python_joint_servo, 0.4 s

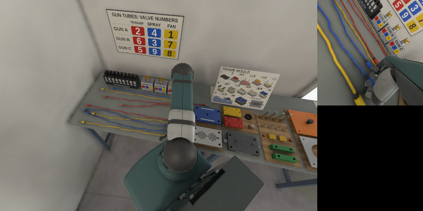R joints 43 77 134 -69 -15, 287 -203 4, -8 -14 -99, 86 -51 0, 2, tips 19 35 106, 18 57 107, 7 45 63. Torso joints 832. Base. Head -37 55. Camera -2 130 953, 46 -34 -82, -60 -80 0
arm.servo_j([0.749, 1.345, 2.336, -1.201, -0.265])
arm.gripper.move(0.002)
arm.move_thumb(0.019, 0.035, 0.106)
arm.move_index(0.018, 0.057, 0.107)
arm.move_middle(0.007, 0.045, 0.063)
torso.move(0.832)
base.move(0.000, 0.000, 0.000)
head.move(-0.638, 0.961)

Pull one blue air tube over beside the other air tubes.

arm.servo_j([0.757, 1.366, 2.324, -1.208, -0.267])
arm.gripper.move(0.000)
arm.move_thumb(0.019, 0.040, 0.104)
arm.move_index(0.020, 0.050, 0.103)
arm.move_middle(0.007, 0.045, 0.062)
